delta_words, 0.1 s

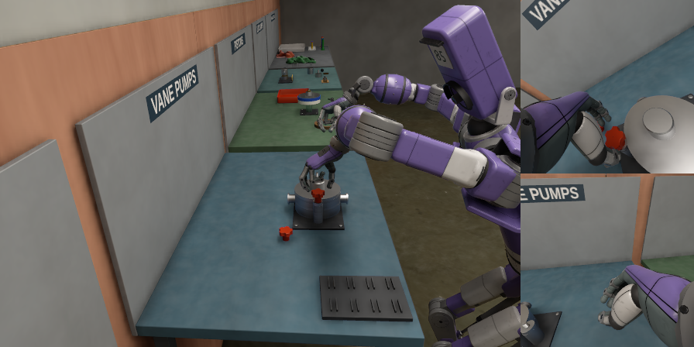R 235 505 1492, -28 82 -50, -88 0 48, 14, tips 15 32 124, 23 61 125, 7 61 125, -10 41 66. L 148 559 1102, -1 100 0, 100 1 6, 52, tips 15 -13 124, 24 -81 125, 6 -80 125, -10 -40 66. Base. Camera 698, -3 42 91, 100 6 0

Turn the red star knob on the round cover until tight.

R right 0 close 1t500500500i500500500m500501500r500500500 L left 1 away 1 ccw 17 open 1t500501500i500500500m500500500r500500500 B500500500
